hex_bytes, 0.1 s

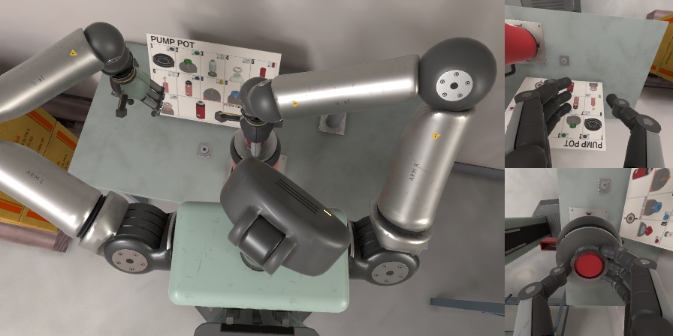R 13 880 352, -1 100 2, 5 -2 100, 51, tips 0 -34 144, 23 26 146, 0 35 146, -23 24 146. L -290 891 461, 1 100 2, -98 1 18, 54, tips 0 37 145, 23 -35 147, 0 -35 147, -23 -35 147. Base. Camera 1225, 0 95 30, 100 0 0

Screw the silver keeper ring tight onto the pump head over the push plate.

8017FC823800800800B6380080080080080080080080080080080080080080080080080080092A800800800800800800800800800800800800800800800
